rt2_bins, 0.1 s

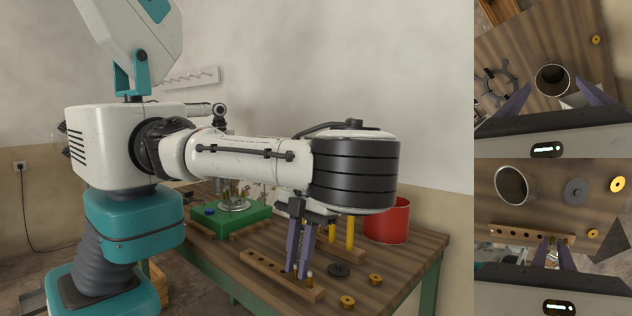R 266 -346 42, -21 0 -98, 0 -100 0, 24. L 568 335 126, 0 0 -100, 97 -26 0, 118. Base. Camera -178 -694 398, 62 76 -18, 77 -64 -3

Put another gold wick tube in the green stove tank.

0 128 128 128 128 128 128 255 128 128 128 128 128 128 20 128 128 128
